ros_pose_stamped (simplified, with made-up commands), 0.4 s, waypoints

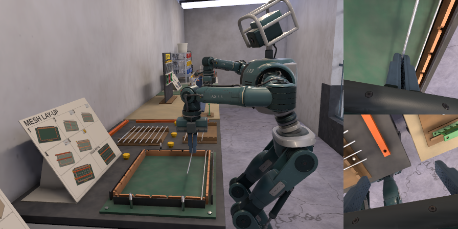R 329 -339 161, -1 0 -100, -19 -98 1, 110. L 366 433 78, 0 -1 -100, -100 0 0, 3. Base. Camera 272 1407 436, 17 -96 -22, -99 -16 -5
right_pose: {position: {x: 0.3292, y: -0.3391, z: 0.1605}, orientation: {x: 0.995, y: -0.097, z: -0.002, w: 0.003}}
right_gripper: {position: 0.1100}
left_pose: {position: {x: 0.3663, y: 0.4326, z: 0.0775}, orientation: {x: 0.709, y: -0.706, z: 0.004, w: 0.003}}
left_gripper: {position: 0.0030}
base: {forward: 0.0000, left: 0.0000, turn_left: 0.000}

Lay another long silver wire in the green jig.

right_pose: {position: {x: 0.3292, y: -0.3391, z: 0.1604}, orientation: {x: 0.995, y: -0.097, z: -0.003, w: 0.003}}
left_pose: {position: {x: 0.3716, y: 0.4936, z: 0.0765}, orientation: {x: 0.709, y: -0.706, z: 0.006, w: -0.001}}
left_gripper: {position: 0.0005}
